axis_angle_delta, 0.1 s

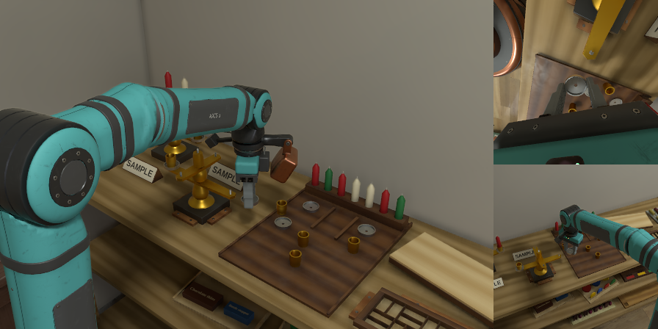R 617 178 106, 0 0 -100, 77 64 0, 39. Camera -79 -537 782, 60 62 -51, 71 -70 -2

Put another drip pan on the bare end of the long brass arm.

position: -0.3 4.6 3.1; rotation: 0.04 0.05 1.00 8.0; gripper: 3.0
